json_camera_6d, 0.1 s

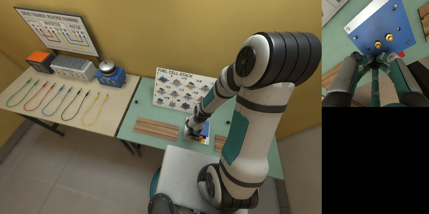R 208 145 859, -1 51 86, -21 84 -50, 20, tips 0 -18 145, 16 -6 145, 11 15 145, -11 14 146, -17 -5 145. Base. Camera 909, 0 -51 -86
{"arm": {"position": [0.208, 0.145, 0.859], "rotation": [0.978, 0.185, -0.100, -0.210, 0.839, -0.502], "gripper": 0.020, "thumb": [0.000, -0.018, 0.145], "index": [0.016, -0.006, 0.145], "middle": [0.011, 0.015, 0.145], "ring": [-0.011, 0.014, 0.146], "little": [-0.017, -0.005, 0.145]}, "base": [0.000, 0.000, 0.000]}

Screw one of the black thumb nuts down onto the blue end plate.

{"arm": {"position": [0.210, 0.144, 0.859], "rotation": [0.978, 0.183, -0.103, -0.210, 0.838, -0.504], "gripper": 0.005, "thumb": [0.000, -0.001, 0.135], "index": [-0.005, 0.002, 0.131], "middle": [0.002, -0.005, 0.132], "ring": [0.000, -0.004, 0.134], "little": [0.002, 0.002, 0.134]}, "base": [0.000, 0.000, 0.000]}
